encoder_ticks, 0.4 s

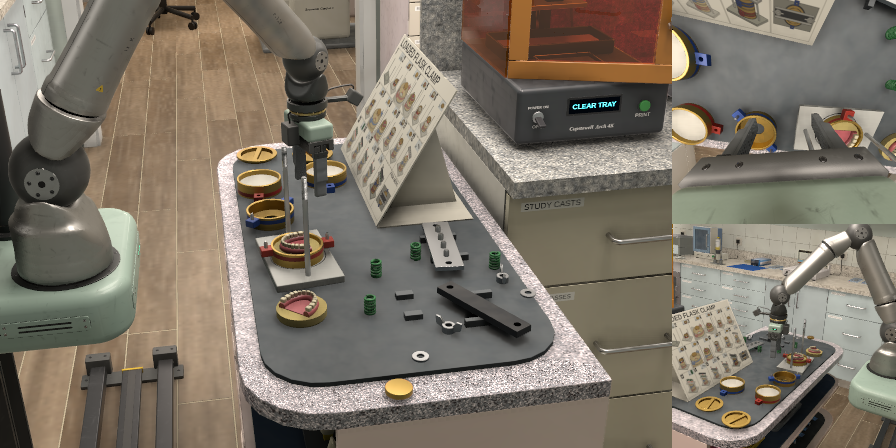R joints 5 26 34 116 -21 44 26, 449 178 102, 0 0 -100, 28 -96 0, 77. Torso joints 481. Base. Camera 283 -1300 741, 13 89 -44, 99 -15 -3
2103,2343,2439,3369,1809,2551,2343,77,481,0,0,2048

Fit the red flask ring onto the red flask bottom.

1992,2376,2475,3342,1771,2563,2420,101,481,0,0,2048
